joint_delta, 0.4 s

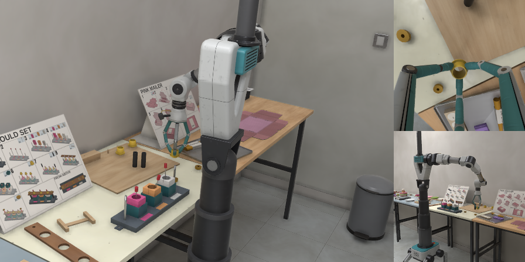R joints 76 82 -117 86 -90 49 -107, 369 -529 871, 1 0 -100, 38 -93 0, 25, tips 0 -19 198, 16 9 199, -17 10 198. Torso joints 540. Base. Camera -387 1265 1705, 32 -88 -35, -92 -38 9

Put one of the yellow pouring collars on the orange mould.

R539547543697387602707485t500518494i476486490m524486490 B500500500
